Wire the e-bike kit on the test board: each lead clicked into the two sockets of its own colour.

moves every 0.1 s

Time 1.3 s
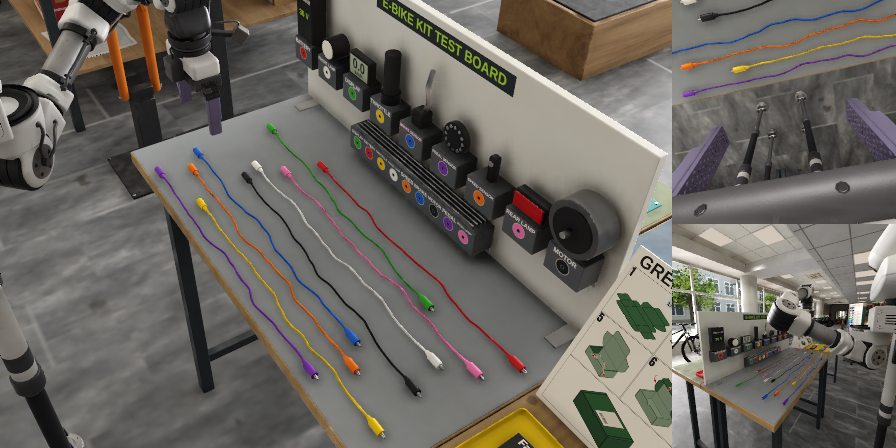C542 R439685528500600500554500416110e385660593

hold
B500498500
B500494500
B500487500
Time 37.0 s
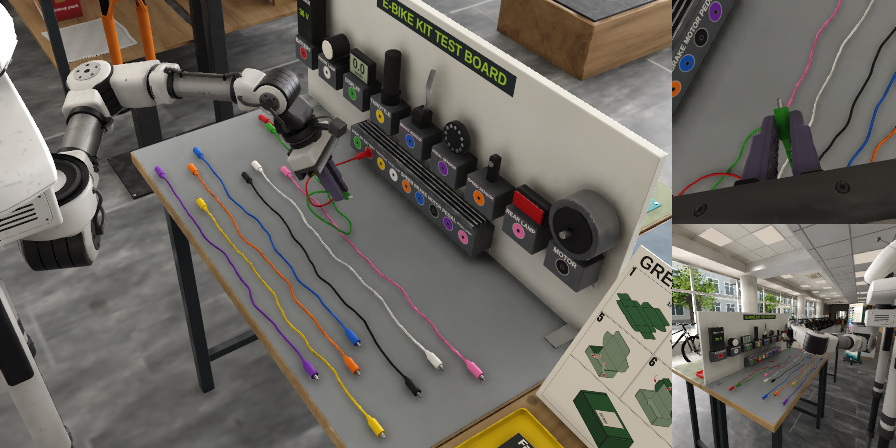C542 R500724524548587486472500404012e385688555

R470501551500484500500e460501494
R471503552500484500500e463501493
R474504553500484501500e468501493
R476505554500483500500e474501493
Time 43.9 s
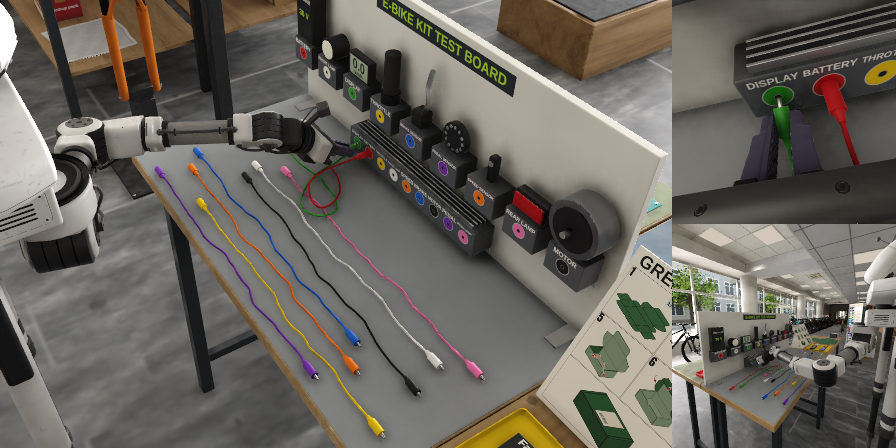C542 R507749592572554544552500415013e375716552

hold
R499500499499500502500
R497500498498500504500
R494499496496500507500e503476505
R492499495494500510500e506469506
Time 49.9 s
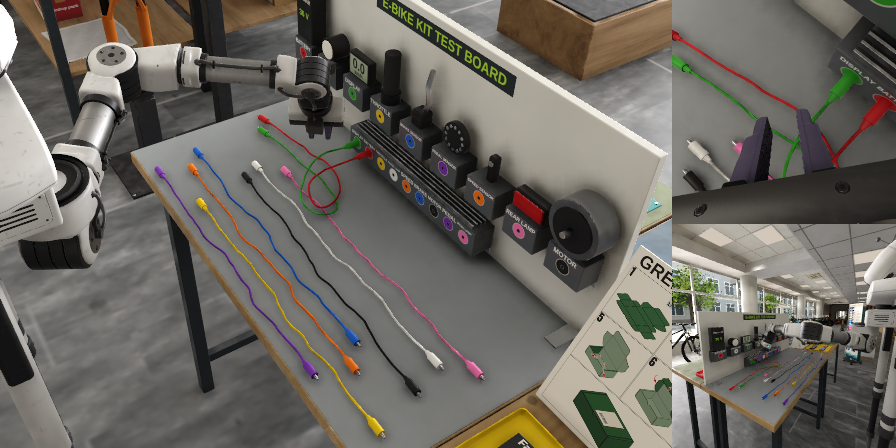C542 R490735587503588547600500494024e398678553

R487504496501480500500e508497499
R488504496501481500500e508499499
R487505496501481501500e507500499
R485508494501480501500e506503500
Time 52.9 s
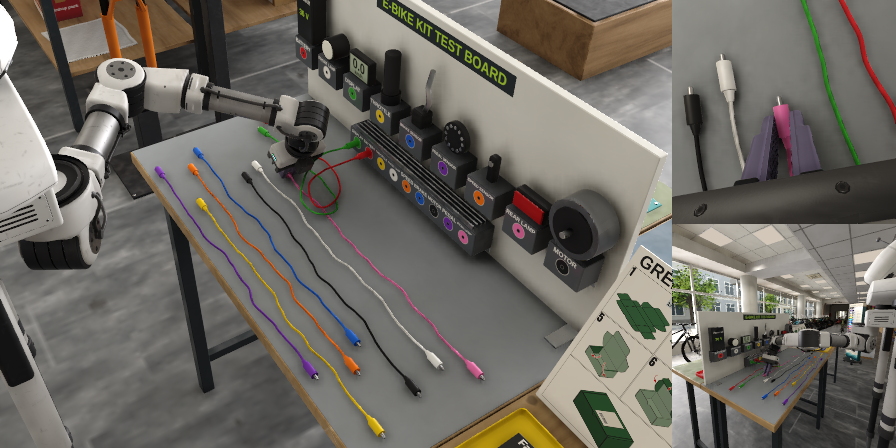C542 R471756582474586543585500553012e398687555

R501496499500502500500
R503491496500505500500e498490499
R505482491500510500500
R506473486500515500500
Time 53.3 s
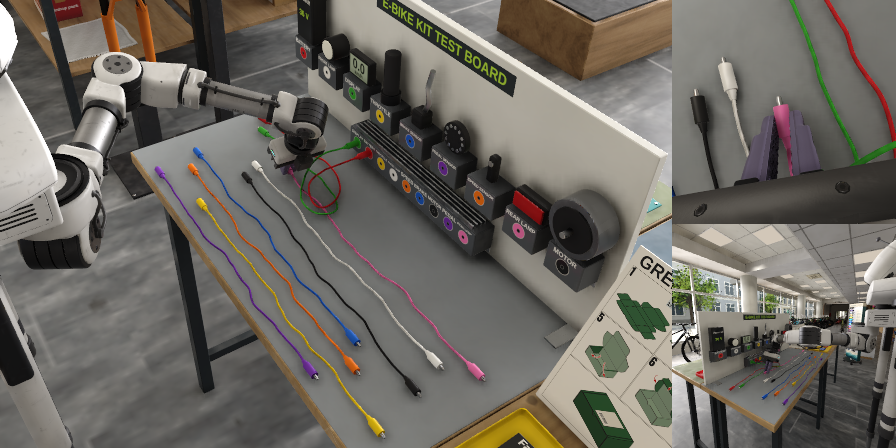C542 R473751579478586545590500544012e397683554

R503466478500517500500
R499462470500517500500e482474495
R495460464500516500500e481473494
R495462461499515500500e483475493
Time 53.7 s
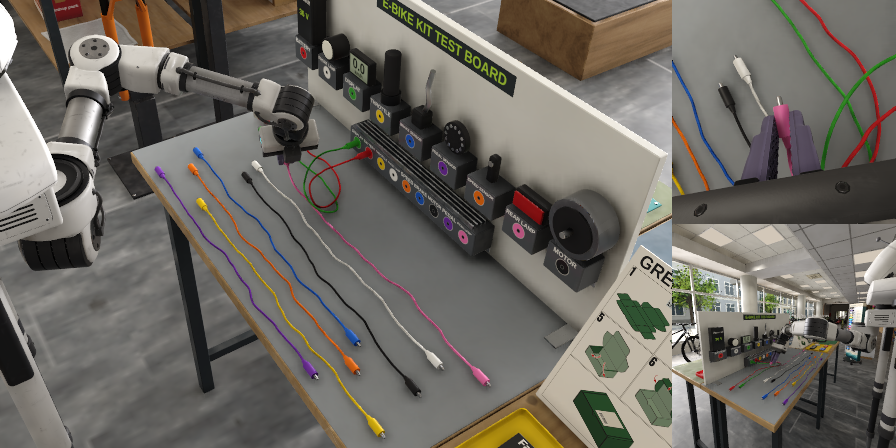C542 R472738569488586549597499524012e390674552

R502468457499516500500e492480494
R512475454500516501500e504485496
R522482452500517501500e518489497
R528488452500517500500e526493497
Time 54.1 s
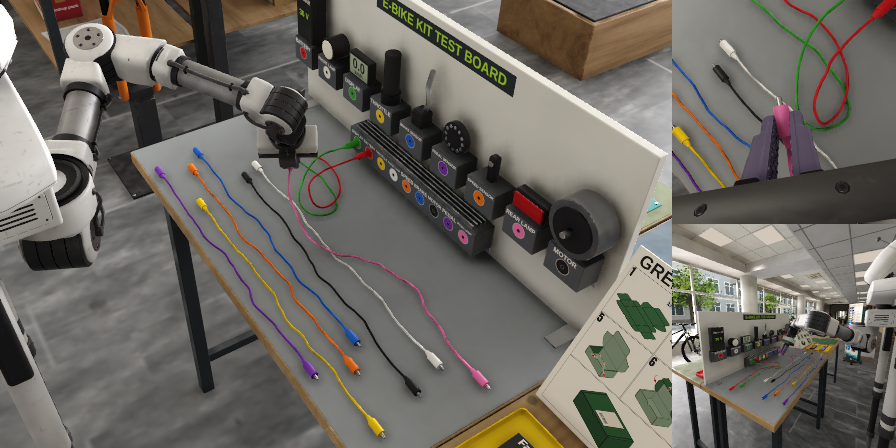C542 R477727548500586551600500499012e391667550

R532492453499516500500e532495497
R534495454500516500500e537497496
R536498455500515500500e540499495
R538500455500515500500e542500493
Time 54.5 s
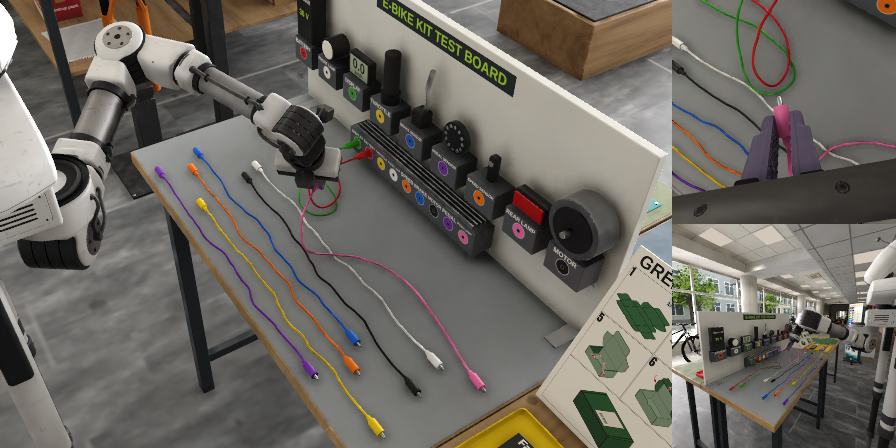C542 R491725530511586549597500477012e405666549

R539501457499515500500e543502491
R540502458499515500500e542503489
R542504460500515499500e542505487
R544506462500516499500e541507486
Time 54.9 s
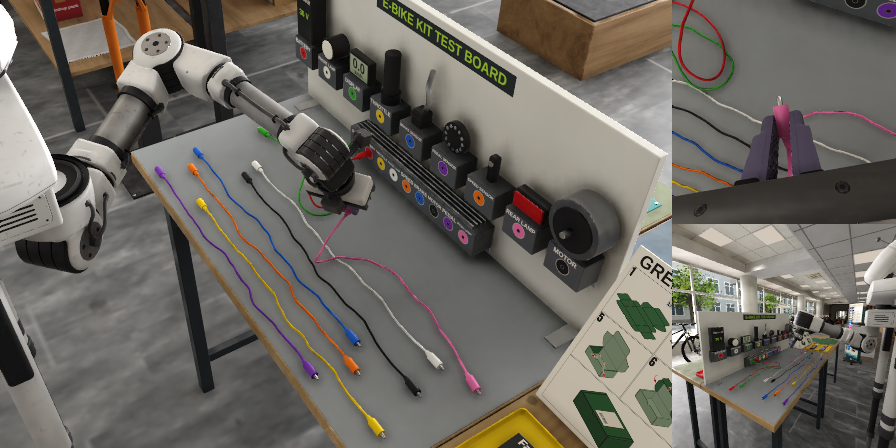C542 R507726513521586546590500457012e423667544

R546507466500517500500e539508485
R548510472500518500500e536510485
R551515483500517499500e530514488
R552519495500517499500e524517491
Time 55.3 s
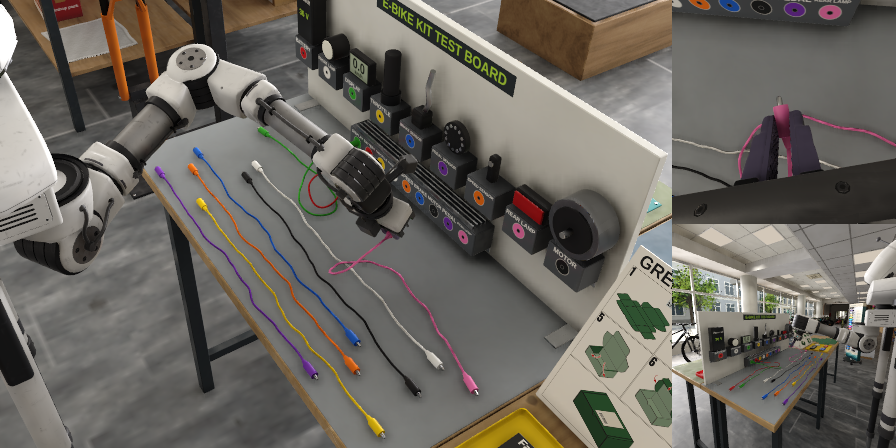C542 R527731503531586539578501437012e438671538

R549523507500516499500e518522495
R544526514500516500500e511523499
R537527516500516500500e507523501
R530526514500516499500e504521502
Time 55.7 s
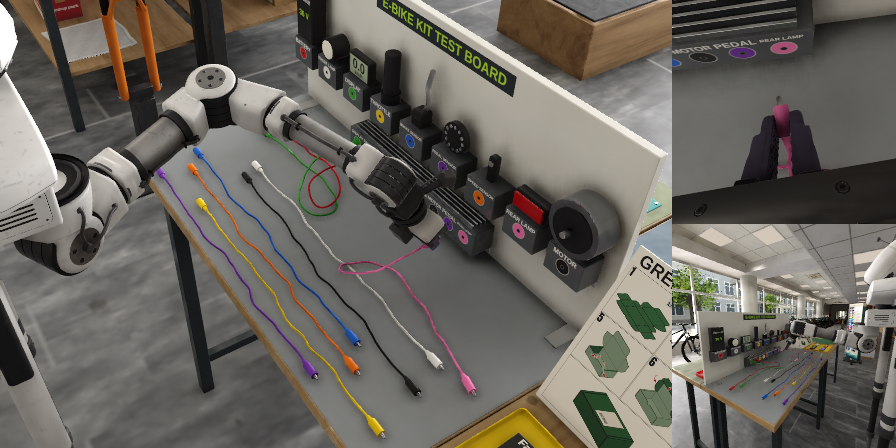C542 R544741507539587531562501421012e445679536

R520521511500512499500e502516502
R512515508500508499500
hold
R501503502
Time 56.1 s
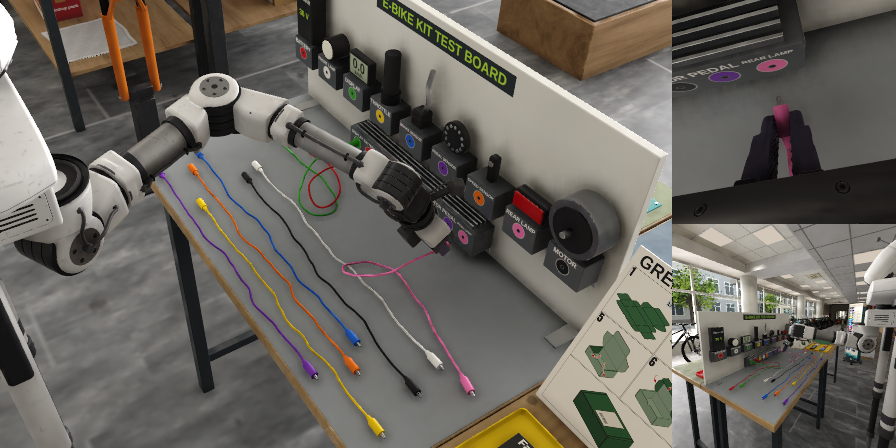C542 R549746509542586527553500415012e445684537

hold
hold
hold
hold
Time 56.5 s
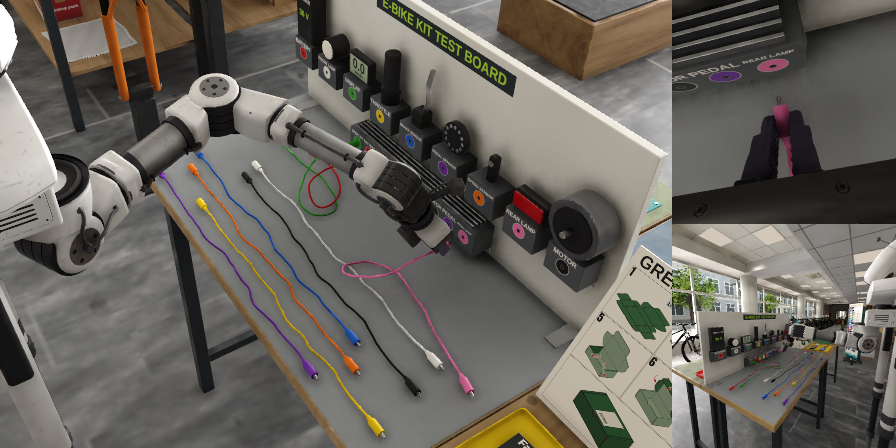C542 R549746509542586527554500416012e445684537

hold
hold
hold
hold
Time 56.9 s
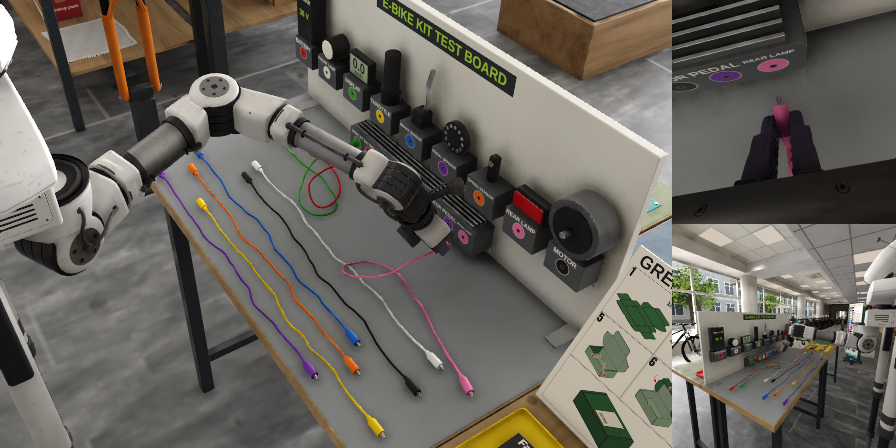C542 R549746509542586527554500416012e445684537

R503499502500501500500
R506499503
R510499505
R512500507
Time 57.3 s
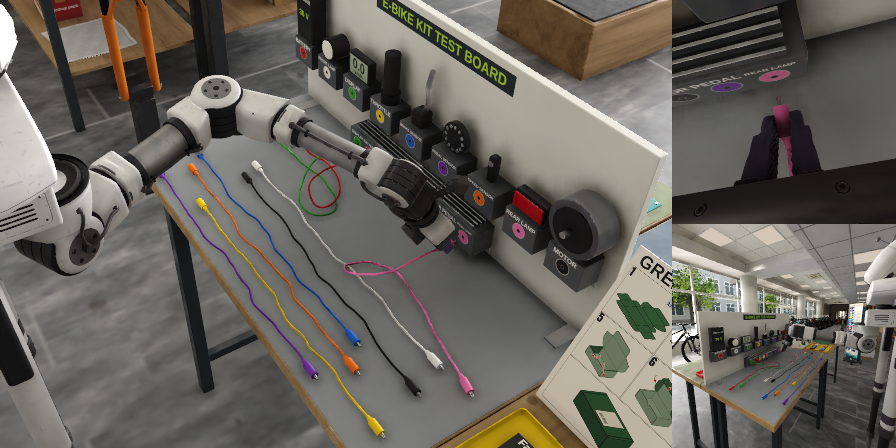C542 R551746511542586527553501415012e446685536

R512500507
R510500506500501499500
R508499505
R507500505
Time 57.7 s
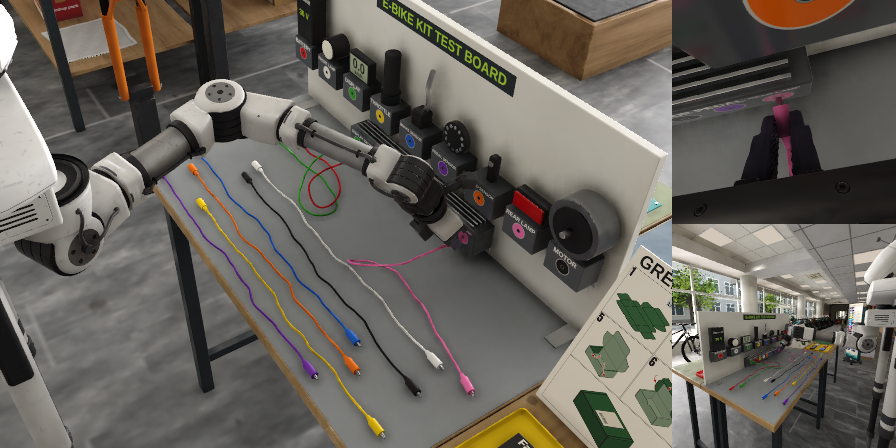C542 R555746513543586526552500415012e447686535

R507500505500500499500e504498497
R509500506501500498500
R510501506
R511501507502500497500
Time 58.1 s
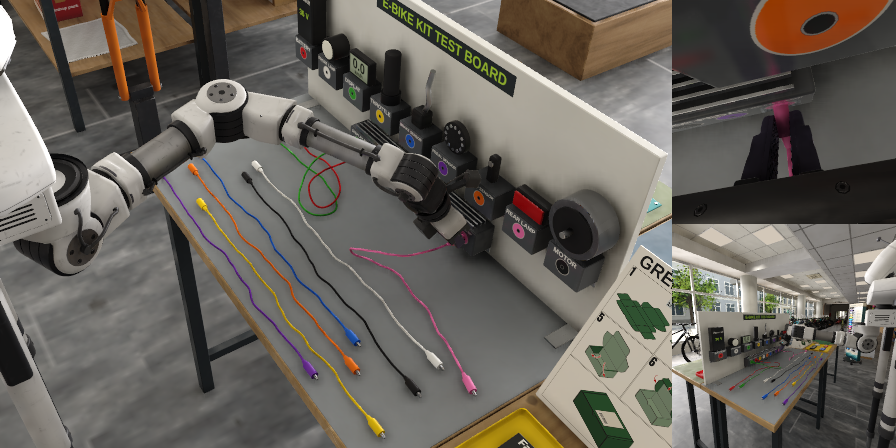C542 R557746514543586527553500415012e449686534

hold
hold
R506501503501500498500
R503500502500500499500
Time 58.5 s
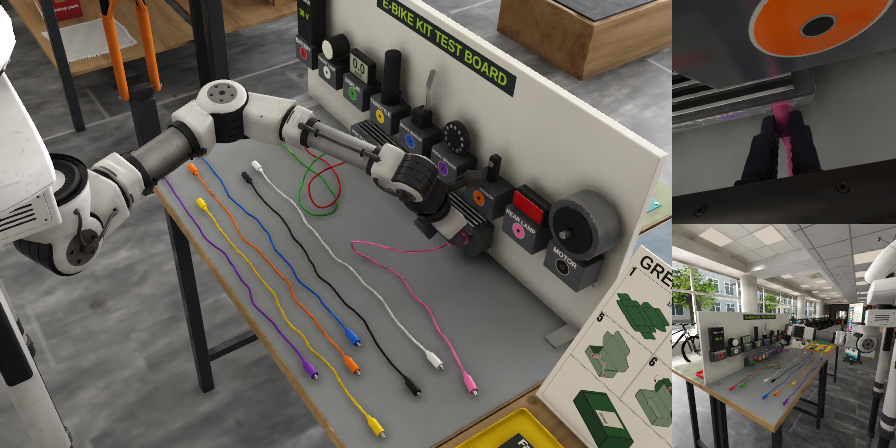C542 R557746514543586527553500415012e449686534

R501500501
R500500500
R499500499500500500500
hold
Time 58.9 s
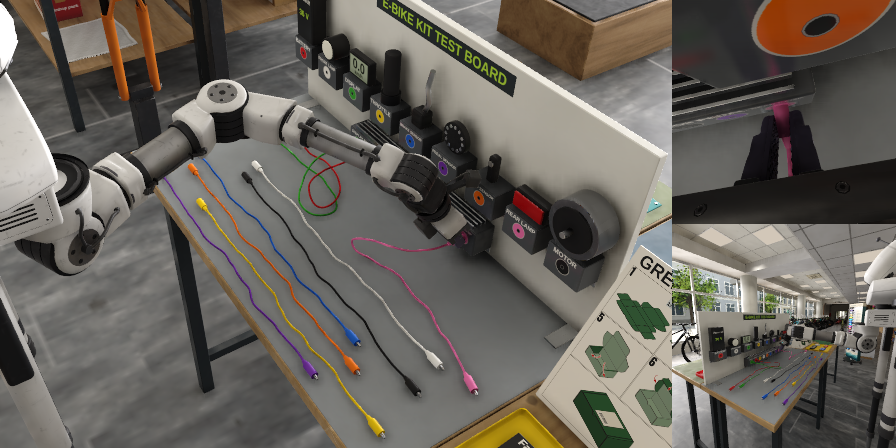C542 R557746514543586527553500415012e448686534

hold
R500500500500500500513
hold
hold
hold
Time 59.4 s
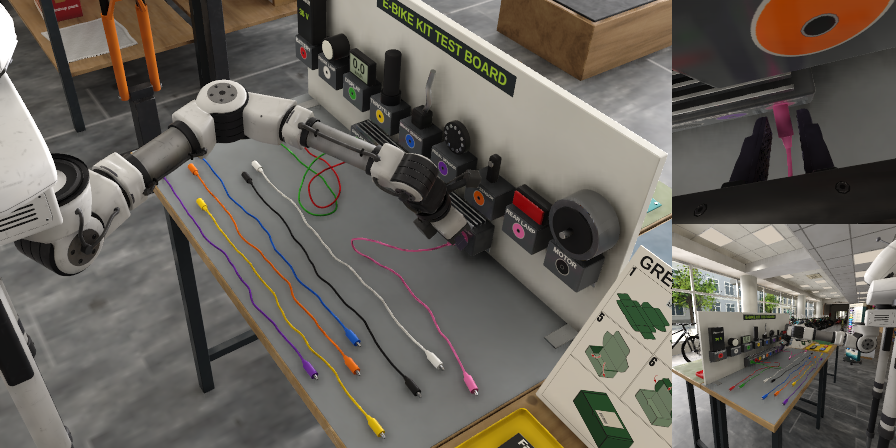C542 R557746514543586527553500415025e448686534

R499500499
R498496498500503500500
R496491497500506500500
R493484493500511500500
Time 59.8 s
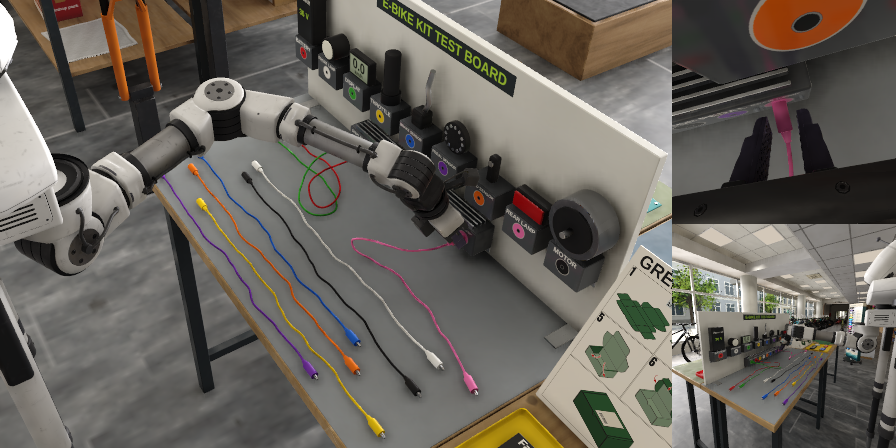C542 R556743513544586524548500412025e447686535

R490479489500515500500e485488509
R490480483500518500500
R492485479500519500500
R494492474499520500500
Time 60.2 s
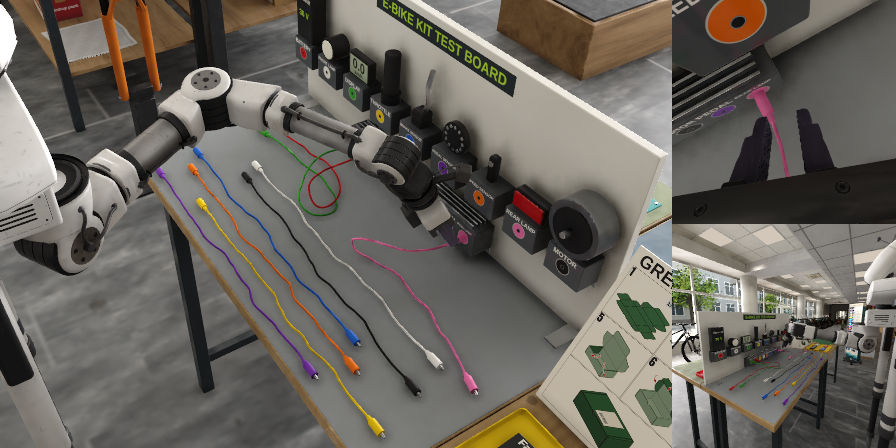C542 R552736506549586513525500403025e442682538

R495496473499520500500
R495497472500520500500e498503502
R496497472500519500500e499502501
R495497472500520500500e499502501
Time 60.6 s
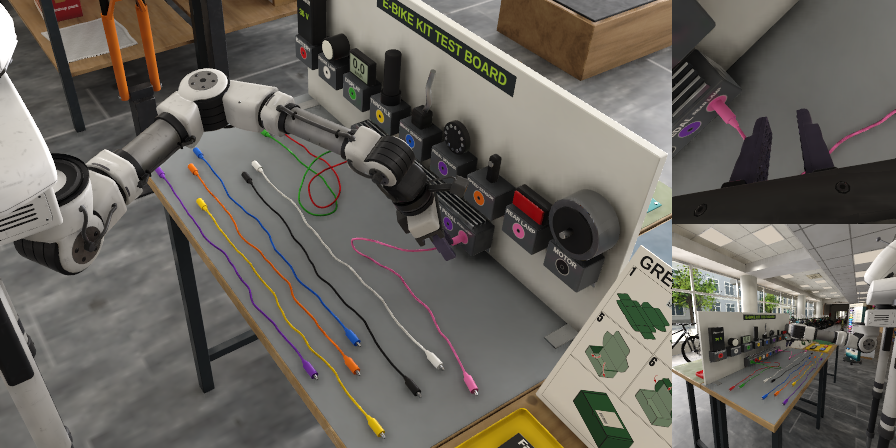C542 R550735495550586499497500400025e441683540

R495498472499520500500e501504500
R494499472500520500500
R494500472500520500500
R494501472500520500500
